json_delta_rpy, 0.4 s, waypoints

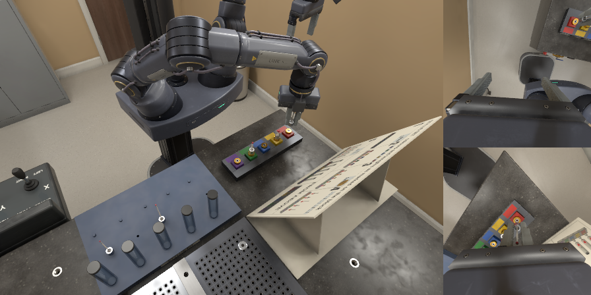R 469 100 88, 0 0 -100, 76 65 0, 15. L 311 302 239, 0 0 -100, 0 -100 0, 110. Base. Camera 762 -464 664, -48 43 -77, 67 74 0

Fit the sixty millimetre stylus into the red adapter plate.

{"right": {"position": {"x": -0.8, "y": -0.3, "z": -17.3}, "grip": 0.00}, "left": {"rotation": {"roll": 0.1, "pitch": -0.1, "yaw": 0.0}}}
